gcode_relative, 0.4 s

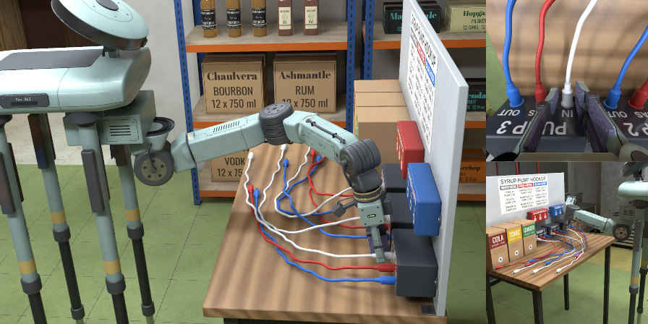R 801 -307 69, 21 -2 -98, 8 100 -1, 30. Base. Camera 581 -1541 889, -6 90 -42, 100 5 -5

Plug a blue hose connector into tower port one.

G91 G1 X-6.0 Y2.5 Z22.0 A0.0 B0.0 C0.2 S55.8
